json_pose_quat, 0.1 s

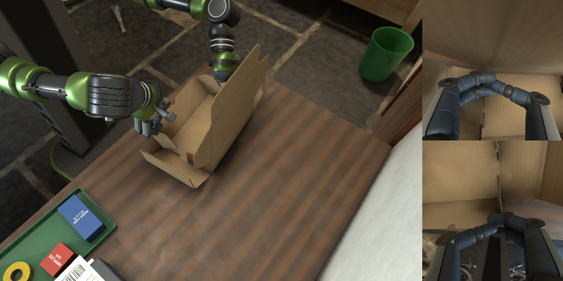R 448 -72 81, 1 9 -100, -1 -100 -9, 0, tips 0 -1 123, 12 1 127, -12 2 127. L 593 129 74, 58 -8 -81, -5 -100 6, 0, tips 0 5 128, 12 -4 130, -12 -4 128. Base. Camera 799 -376 745, -27 44 -86, 85 53 1
{"right": {"position": [0.448, -0.072, 0.081], "rotation": [0.047, -0.999, 0.003, -0.006], "gripper": 0.000, "thumb": [0.000, -0.001, 0.123], "index": [0.012, 0.001, 0.127], "middle": [-0.012, 0.002, 0.127]}, "left": {"position": [0.593, 0.129, 0.074], "rotation": [0.038, 0.952, -0.016, 0.304], "gripper": 0.000, "thumb": [0.000, 0.005, 0.128], "index": [0.012, -0.004, 0.130], "middle": [-0.012, -0.004, 0.128]}, "base": [0.000, 0.000, 0.000]}

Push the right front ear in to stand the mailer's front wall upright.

{"right": {"position": [0.476, -0.072, 0.075], "rotation": [0.045, -0.999, 0.002, -0.014], "thumb": [0.000, -0.003, 0.124], "index": [0.012, 0.002, 0.128], "middle": [-0.012, 0.003, 0.128]}, "left": {"position": [0.591, 0.128, 0.064], "rotation": [0.041, 0.952, -0.014, 0.302], "thumb": [0.000, 0.004, 0.128], "index": [0.012, -0.003, 0.130], "middle": [-0.012, -0.004, 0.130]}}
